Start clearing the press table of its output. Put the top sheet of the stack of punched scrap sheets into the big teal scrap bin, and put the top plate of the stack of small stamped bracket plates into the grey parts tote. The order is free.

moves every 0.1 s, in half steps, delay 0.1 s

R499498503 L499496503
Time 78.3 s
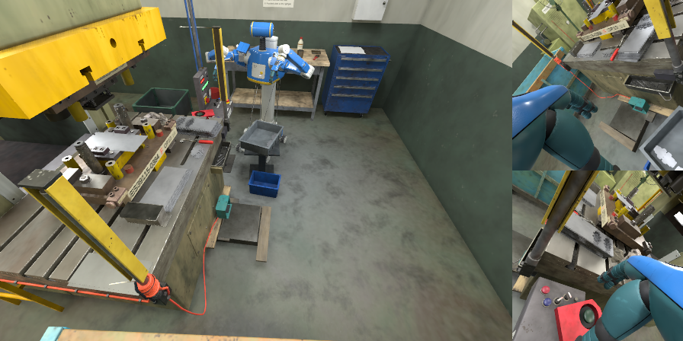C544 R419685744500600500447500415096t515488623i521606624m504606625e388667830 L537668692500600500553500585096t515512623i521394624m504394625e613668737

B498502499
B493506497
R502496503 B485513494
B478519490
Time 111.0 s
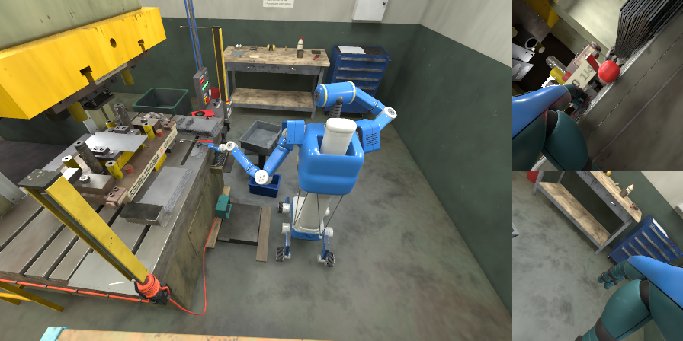C544 R660705645500600500511500599096t515488623i521606624m504606625e724688581 L409756562440580505578559480096t516536606i522370606m504369608e513751494

L501500483
L500500484m500503501
hold
hold
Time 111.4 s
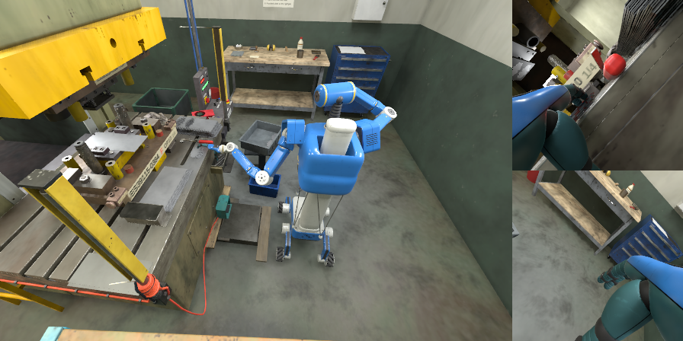C544 R660705645500600500511500599096t515488623i521606624m504606625e724688581 L409756559440580505578559480096t516536606i521370607m504369608e514750493

hold
L500500493i499502501m500503502
L502500487
L501500483499498498500
L501500478i499501501
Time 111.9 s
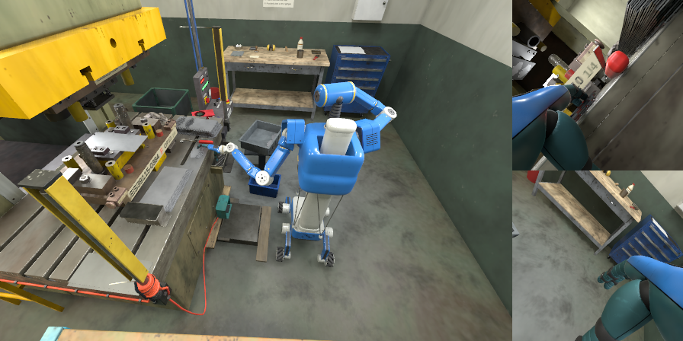C544 R660705645500600500511500599096t515488623i521606624m504606625e724688581 L410756558440580505578559480096t516536606i521370607m504369608e514750492

L501502474499496498500
L501502471e507494484
L501500471502496499500e506492482
L499500472e507492484
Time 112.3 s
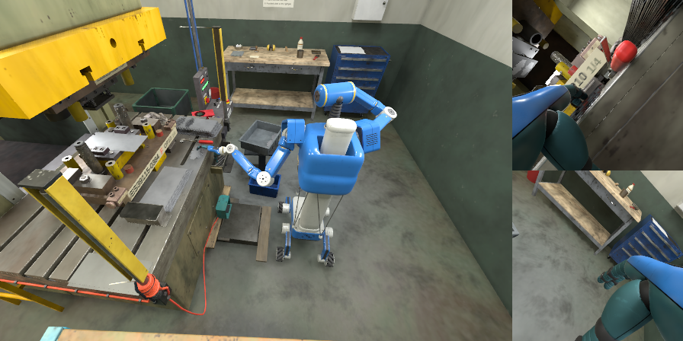C544 R660705645500600500511500599096t515488623i521606624m504606625e724688581 L410756553440580503578559482096t516536606i521370607m504369608e516749489

L498500471
L498502471501496497500
L501502471
L501502471499496498500
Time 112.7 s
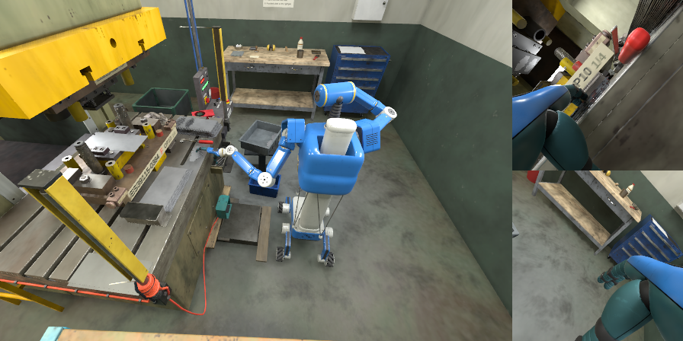C544 R660705645500600500511500599096t515488623i521606624m504606625e724688581 L410756549440580503579559483096t516536606i521370607m504370608e517748487

L500502469m501503502
L500502469499496498500
L500500469502496499500i499502502
L499500472i499502501
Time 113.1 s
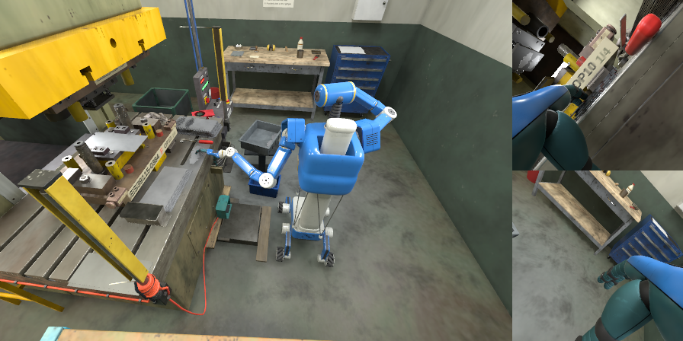C544 R660705645500600500511500599096t515488623i521606624m504606625e724688581 L410756543440580501579559484096t516536606i521370607m505370608e519748484

L499502472501498497500m500503501
L501502474501496497500i499502501
L500502481
Lm500502501
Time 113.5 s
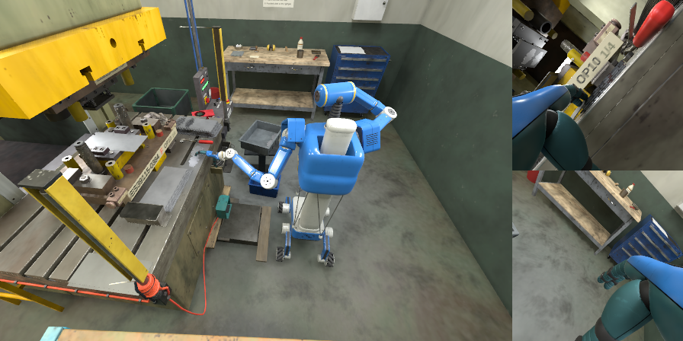C544 R660705645500600500511500599096t515488623i521606624m504606625e724688581 L410756538440580501579559486096t516536606i521370607m504371608e521747482

hold
Lm500501501
hold
L500498496
L500492496
L496484493
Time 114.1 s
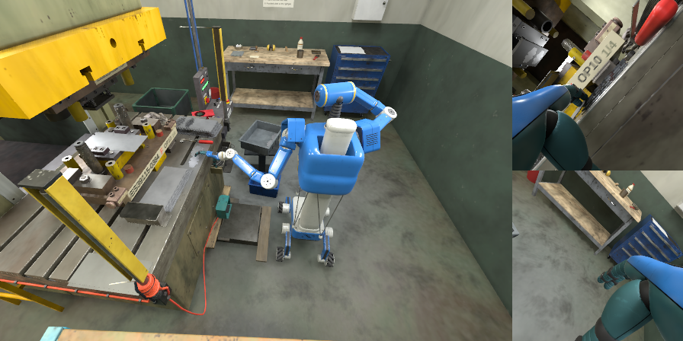C544 R660705645500600500511500599096t515488623i521606624m504606625e724688581 L410755538440580500580559486096t516536606i521371607m504371609e521747482

L491478489500500496500m500501500
L480476479499500494500i501500500m500499499
L465476465497500488500i501499499m500498499
L453482454500498484500i501498499
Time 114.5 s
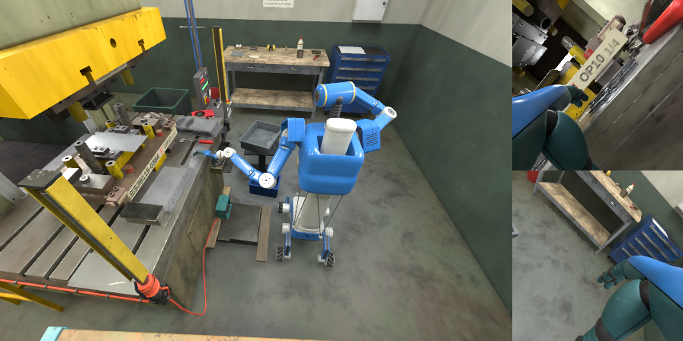C544 R660705645500600500511500599096t515488623i521606624m504606625e724688581 L406752534444583499582555486096t516536606i521372608m504371608e517741479

L451486450499498482500
L462498457499498487500e468450482
L479510473499500491500e485474490
L492520486501500497500e499498498
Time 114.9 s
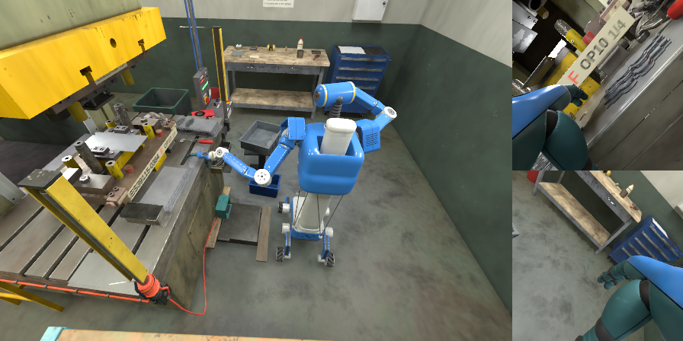C544 R660705645500600500511500599096t515488623i521606624m504606625e724688581 L399752527452588498587547486096t516536606i521370607m504370608e510732476

L500522496e506512506
L502518496
L506512499
L510506497
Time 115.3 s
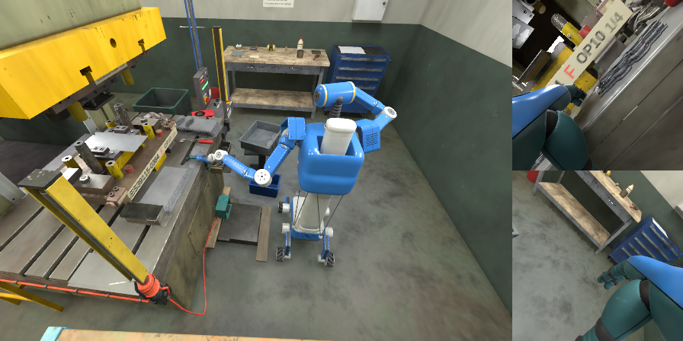C544 R660705645500600500511500599096t515488623i521606624m504606625e724688581 L398756526453588499587547486096t516536606i521370607m504370608e512734476

L514502496
L516500495
L518500496
L520500495i500501500
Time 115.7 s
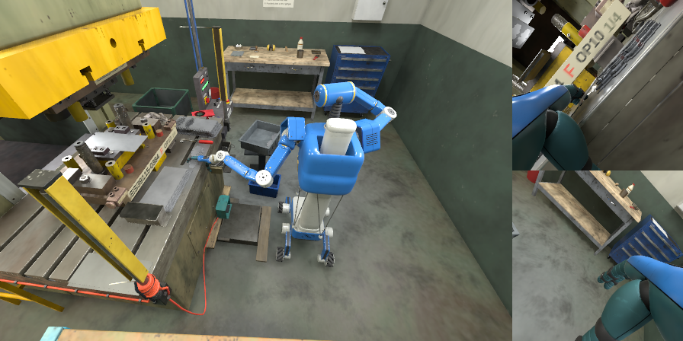C544 R660705645500600500511500599096t515488623i521606624m504606625e724688581 L401757526452588499587547486096t516536606i521369607m504369608e514735476

L522500494
L522500494
L522500494i500502501
L522500494m500501500
